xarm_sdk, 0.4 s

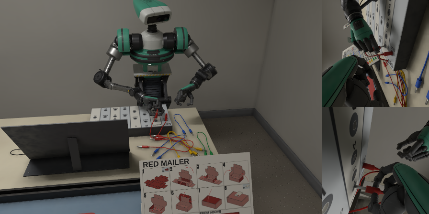R 614 -33 104, 91 5 -41, 0 99 11, 1, tips 18 34 106, 22 56 109, 6 45 63, -10 43 56, -22 41 51. L 604 126 153, 75 -12 -65, 16 99 0, 15, tips 17 -26 107, 17 -68 108, 6 -44 74, -10 -40 66, -21 -39 59. Base. Camera 2003 -190 924, -87 11 -48, 13 99 0
right.set_servo_cartesian([613.6, -33.1, 104.0, 164.9, 64.8, 166.5])
right.set_gripper_position(11)
right.move_thumb(17.5, 34.1, 106.0)
right.move_index(21.7, 56.3, 108.5)
right.move_middle(6.2, 44.6, 62.9)
right.move_ring(-10.0, 42.9, 55.5)
right.move_little(-21.8, 41.3, 50.7)
left.set_servo_cartesian([604.4, 126.0, 153.0, -179.9, 49.1, 170.6])
left.set_gripper_position(133)
left.move_thumb(16.9, -25.8, 106.6)
left.move_index(17.5, -67.9, 107.9)
left.move_middle(6.3, -43.9, 74.3)
left.move_ring(-10.1, -40.2, 66.0)
left.move_little(-21.5, -39.0, 59.5)
base.move(0.0, 0.0, 0.0)

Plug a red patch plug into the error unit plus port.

right.set_servo_cartesian([608.6, -35.4, 99.5, 166.3, 61.8, 167.9])
right.set_gripper_position(0)
right.move_thumb(19.5, 50.1, 97.0)
right.move_index(22.2, 39.8, 97.0)
right.move_middle(6.3, 44.6, 62.8)
right.move_ring(-10.2, 42.7, 55.5)
right.move_little(-21.4, 41.3, 50.8)
left.set_servo_cartesian([604.4, 126.1, 153.0, -179.9, 49.1, 170.6])
left.set_gripper_position(132)
left.move_thumb(16.7, -25.5, 106.8)
left.move_index(17.1, -68.3, 107.7)
left.move_middle(6.3, -43.9, 74.2)
left.move_ring(-10.1, -40.9, 66.0)
left.move_little(-21.2, -39.0, 59.6)
base.move(0.0, -0.1, 0.0)
